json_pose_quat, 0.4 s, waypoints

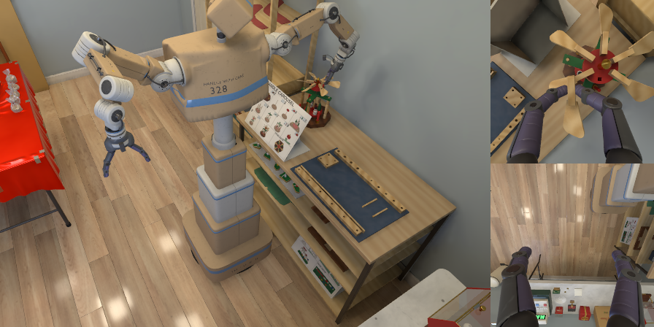R 287 -520 525, 0 0 -100, 0 100 0, 126, tips 0 -74 146, 0 74 147. L -31 676 313, -20 -23 -95, -72 69 -1, 6, tips 0 11 145, 0 -12 146. Base. Camera 1216 -607 1417, -59 36 -72, 51 86 2
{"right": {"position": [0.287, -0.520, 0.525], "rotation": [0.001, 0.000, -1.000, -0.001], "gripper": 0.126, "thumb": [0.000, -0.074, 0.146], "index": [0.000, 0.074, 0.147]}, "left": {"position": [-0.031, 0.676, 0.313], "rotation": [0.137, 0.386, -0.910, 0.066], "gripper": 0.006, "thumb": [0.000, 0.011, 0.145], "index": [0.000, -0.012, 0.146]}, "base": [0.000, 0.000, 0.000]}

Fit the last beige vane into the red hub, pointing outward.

{"right": {"position": [0.287, -0.519, 0.525], "rotation": [0.001, 0.000, -1.000, 0.000]}, "left": {"position": [-0.068, 0.721, 0.294], "rotation": [0.138, 0.336, -0.930, 0.056], "gripper": 0.000, "thumb": [0.000, -0.005, 0.138], "index": [0.000, 0.012, 0.134]}}
